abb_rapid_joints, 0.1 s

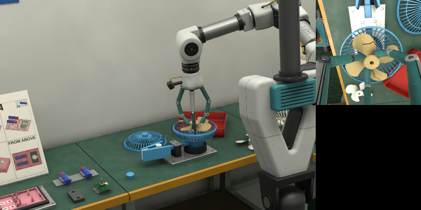R joints 120 16 -110 97 -73 78 -77, 485 42 919, 5 -8 -100, 88 -47 8, 29, tips 0 -14 197, 22 9 199, -23 10 199. Torso joints 266. Camera -1064 831 1624, 87 -36 -34, -40 -91 -4
MoveAbsJ [120.0,15.5,-110.2,96.6,-72.7,78.5,-76.7], vmax, fine, tool0;
g_MoveTo 29.4;
Set_thumb [0.0,-14.3,196.5];
Set_index [21.8,9.3,199.2];
Set_middle [-23.1,10.3,199.2];
Set_torso [266.2];

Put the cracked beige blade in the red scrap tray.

MoveAbsJ [121.0,17.1,-109.4,94.3,-71.6,80.7,-80.3], vmax, fine, tool0;
g_MoveTo 14.6;
Set_thumb [0.0,-11.1,196.2];
Set_index [4.1,2.8,194.2];
Set_middle [-5.2,4.3,194.4];
